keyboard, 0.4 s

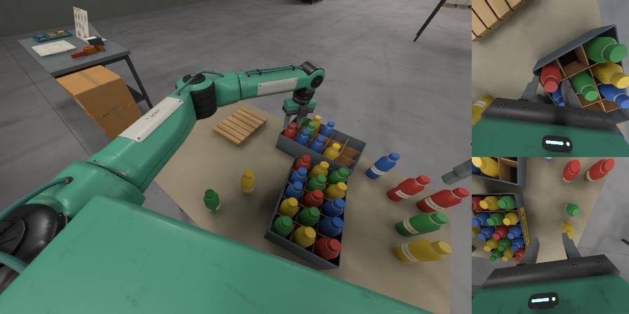R 483 290 162, -1 100 0, 95 0 -32, 48. L 242 449 529, 0 100 0, 99 0 17, 48. Base. Head 18 51. Camera 588, 0 78 62, 100 0 0

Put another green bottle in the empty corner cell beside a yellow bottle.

R> d63 f5 s20 e14 L> a18 r65 s1
